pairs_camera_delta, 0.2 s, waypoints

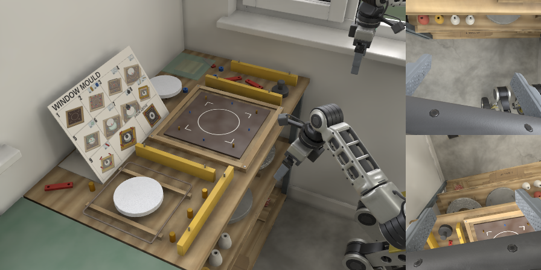R 474 -226 1280, 2 77 64, -44 58 -68, 110. L 242 80 1160, -24 58 78, 65 -49 57, 110. Base. Camera 1773, -2 -77 -64

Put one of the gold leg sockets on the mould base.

R: position x=+0 y=+0 z=+0 | L: position x=+0 y=+0 z=+0 | base forward=+0 left=+0 turn_left=+5.9
